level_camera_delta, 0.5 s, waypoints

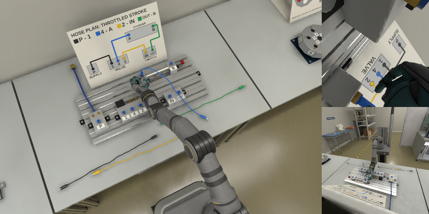R -43 1114 608, 17 26 95, -98 0 18, 14, tips 14 21 91, 14 58 92, 5 36 62. Camera 2048, 4 92 38, 100 -4 0

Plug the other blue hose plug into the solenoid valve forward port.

R543446379493521514501t500500500i500500500m500500500
